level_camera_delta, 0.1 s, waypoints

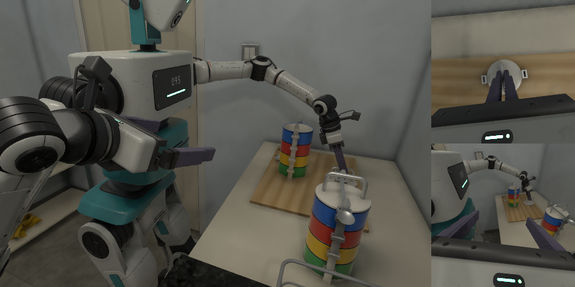R -67 177 445, 48 33 81, 81 18 -55, 128. L 480 443 821, 39 91 -12, -31 0 -95, 8. Base. Camera 507, 0 38 92, 100 -1 0

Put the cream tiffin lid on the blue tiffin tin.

R500500500500500500500 L490424504500499500492 B500500500
